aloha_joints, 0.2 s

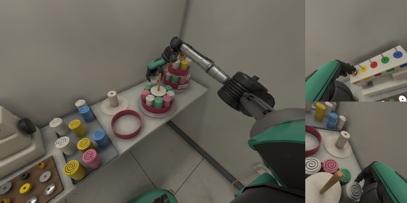R joints 72 42 -52 58 92 -76 -52, 625 -282 122, -6 0 -100, 52 85 -3, 23, tips 15 19 124, 15 72 125, 7 44 69, -10 41 61, -21 40 56. L joints 113 105 -71 133 79 -97 54, 353 418 340, 1 0 -100, -86 -51 -1, 96, tips 15 12 123, 21 -106 124, 4 -106 125, -13 -107 122, -28 -104 102. Torso joints 239. Base. Head -24 39. Camera 135 -35 512, 62 -32 -72, -40 -91 5
[1.979, 1.834, -1.236, 2.326, 1.381, -1.693, 0.938, 1.00, 0.015, 0.012, 0.123, 0.021, -0.106, 0.124, 0.004, -0.106, 0.125, -0.013, -0.107, 0.122, -0.028, -0.104, 0.102, 1.265, 0.729, -0.905, 1.006, 1.607, -1.331, -0.899, 0.24, 0.015, 0.019, 0.124, 0.015, 0.072, 0.125, 0.007, 0.044, 0.069, -0.010, 0.041, 0.061, -0.021, 0.040, 0.056, 0.239, 0.000, 0.000, 0.000, -0.417, 0.681]

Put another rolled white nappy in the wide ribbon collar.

[1.980, 1.834, -1.234, 2.326, 1.382, -1.694, 0.938, 1.00, 0.015, 0.012, 0.123, 0.021, -0.106, 0.124, 0.004, -0.106, 0.125, -0.013, -0.107, 0.122, -0.028, -0.104, 0.102, 1.229, 0.753, -0.926, 1.044, 1.623, -1.266, -0.913, 0.09, 0.015, 0.023, 0.124, 0.015, 0.068, 0.124, 0.007, 0.044, 0.069, -0.010, 0.041, 0.061, -0.021, 0.040, 0.057, 0.239, 0.000, 0.000, 0.000, -0.418, 0.680]
